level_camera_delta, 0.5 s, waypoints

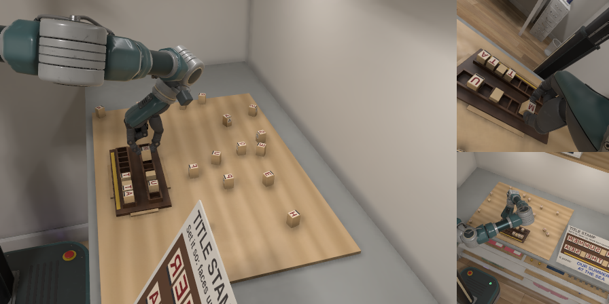R -192 576 821, -1 100 -1, -96 -1 -28, 8, tips 15 31 124, 16 63 125, 6 45 63, -10 43 56, -22 42 51. Base. Camera 643, 1 58 82, 100 -1 0

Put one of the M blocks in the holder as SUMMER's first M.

R501509503501503503492t501512497i501488496m500500500r500499500l501499501 B500500500
